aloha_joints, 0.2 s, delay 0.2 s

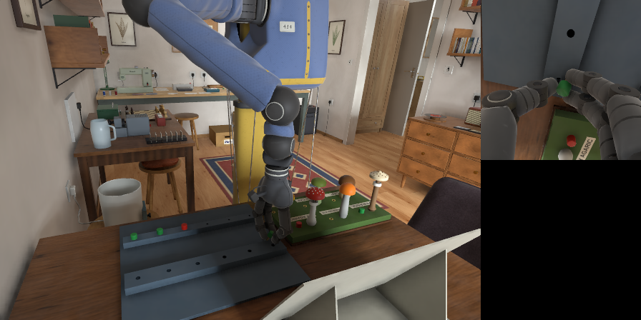R joints 84 49 -118 95 -58 -6 -55, 725 -379 814, 0 1 -100, -98 -18 0, 7, tips 0 -15 177, 15 15 178, -15 14 178. Torso joints 853. Base. Camera 1310 -721 1293, -86 35 -36, 37 93 3
[1.471, 0.848, -2.052, 1.653, -1.013, -0.108, -0.964, 0.05, 0.000, -0.015, 0.177, 0.015, 0.015, 0.178, -0.015, 0.014, 0.178, 0.853, 0.000, 0.000, 0.000]

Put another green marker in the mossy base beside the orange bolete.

[1.471, 0.840, -2.052, 1.645, -1.019, -0.102, -0.962, 0.04, 0.000, -0.014, 0.176, 0.015, 0.014, 0.178, -0.015, 0.013, 0.179, 0.853, 0.000, 0.000, 0.000]
